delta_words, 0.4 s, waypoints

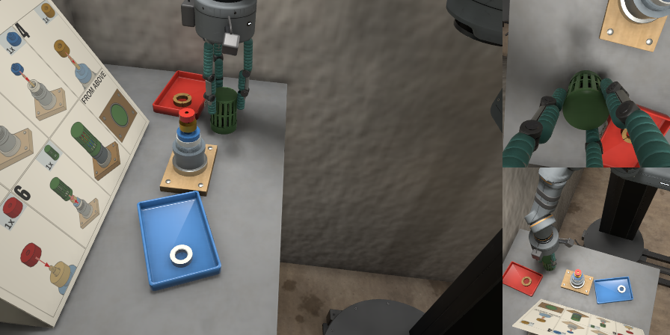R -26 419 612, 0 100 0, -63 0 -77, 51. Base. Camera 485, 5 70 71, 100 -7 0

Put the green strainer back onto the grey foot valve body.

R left 1 up 72 ccw 14 close 11 B500500500
